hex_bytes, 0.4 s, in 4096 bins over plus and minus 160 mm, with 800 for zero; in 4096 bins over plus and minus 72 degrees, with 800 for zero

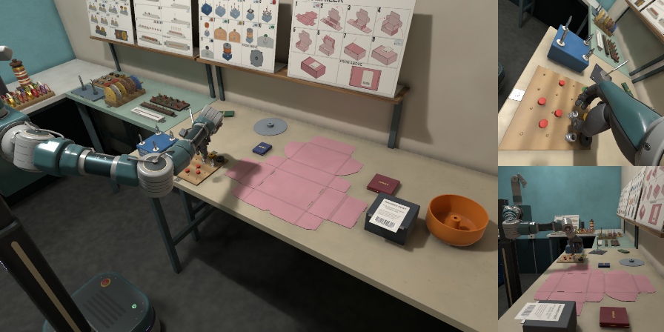R -256 778 1147, 1 100 0, -57 0 82, 26, tips 15 26 124, 24 67 125, 6 67 125, -10 40 66, -21 39 60. Base. Camera 834, -6 60 80, 100 9 0

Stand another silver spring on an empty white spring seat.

8028118C1800800800BA9800800800800800800800800800800800800800800800800800800
